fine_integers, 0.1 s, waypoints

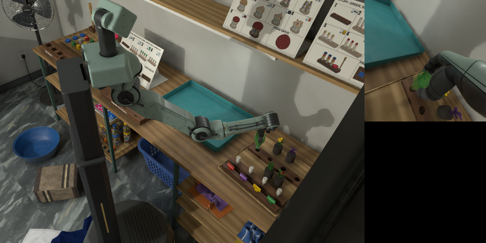R 779 -66 133, 1 0 -100, 58 81 0, 51, tips 19 22 149, 30 92 150, 8 91 150, -14 52 67. Base. Camera -116 -1086 1400, 28 68 -68, 93 -36 3
77914,-6567,13339,9547,29851,-19,5082,1871,2153,14856,3047,9161,15012,791,9129,14978,-1397,5182,6718,0,0,0

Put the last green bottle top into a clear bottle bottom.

77377,-6032,14054,9579,29856,28,3620,1965,3368,14700,2981,8510,14923,782,8490,14827,-1409,5203,6719,-3,-4,-10
